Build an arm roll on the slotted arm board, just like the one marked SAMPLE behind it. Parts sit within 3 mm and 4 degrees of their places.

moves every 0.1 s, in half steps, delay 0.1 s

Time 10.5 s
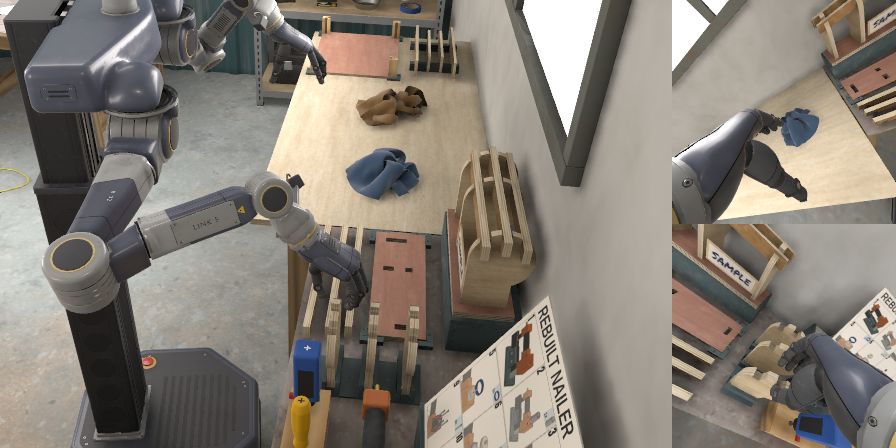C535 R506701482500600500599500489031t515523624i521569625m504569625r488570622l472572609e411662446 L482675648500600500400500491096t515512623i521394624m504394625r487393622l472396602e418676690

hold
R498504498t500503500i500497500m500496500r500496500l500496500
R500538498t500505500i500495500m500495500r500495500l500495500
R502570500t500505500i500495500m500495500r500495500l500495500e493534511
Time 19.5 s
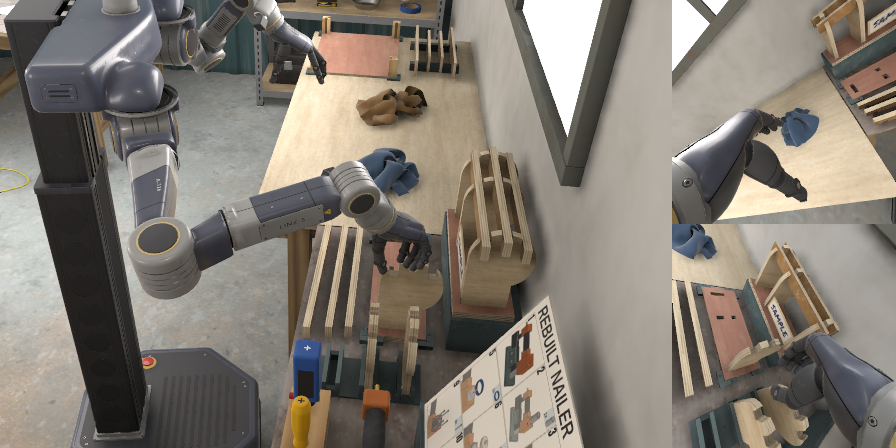C535 R531695496500600500584500554031t515524624i521569625m504569625r487570622l472572609e442655447 L482675648500600500400500491096t515512623i521394624m504394625r487393622l472396602e417676690

R478498460500556500500
R476502458500556500500
R478512456500556500500
R478522456500552502500
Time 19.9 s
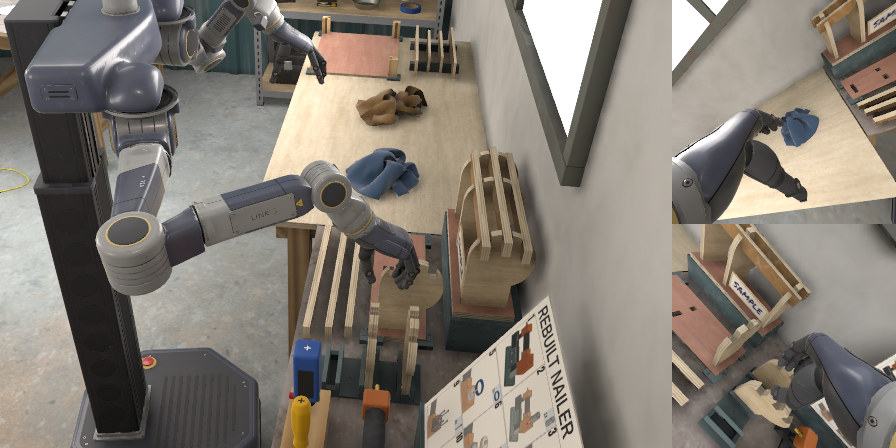C535 R526695486501600500599499513031t515524624i521569625m504569625r487570622l472572609e432651444 L482675648500600500400500491096t515512623i521394624m504394625r487393622l472396602e418676690

R483526469500536500500
R490526483500518500500
R495516494
Re502494500
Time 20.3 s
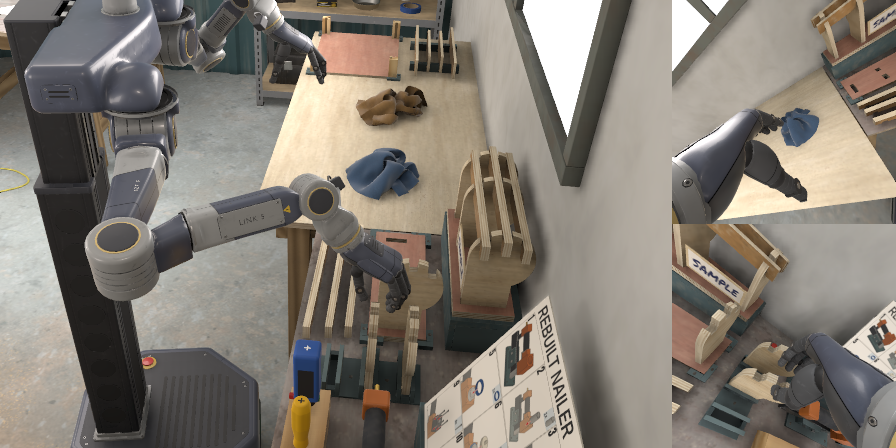C535 R523701480500600501599500490031t515524624i521569625m504569625r487570622l472572609e428653444 L482675648500600500400500491096t515512623i521394624m504394625r487393622l472396602e418676690

hold
hold
R498538500t500505500i500496500m500496500r500496500l500496500
R498574498t500506500i500495500r500495500l500495500
